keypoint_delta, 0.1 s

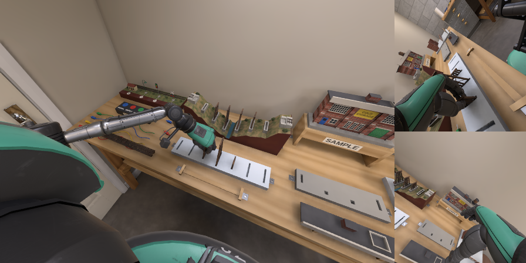R 435 168 145, 0 100 0, 41 0 91, 96, tips 15 -12 123, 21 106 124, 4 106 125, -13 107 122, -28 104 102. L 29 497 364, 11 96 24, -91 0 42, 0, tips 14 -40 124, 23 -55 125, 6 -55 126, -9 -40 62, -21 -39 56. Base. Head 24 46. Camera 1436, -1 73 68, 100 1 0

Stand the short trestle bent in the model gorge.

R500500500 L500483500500501500500501500t503486495i499505498m500508496r500500497l500500498 B500500500
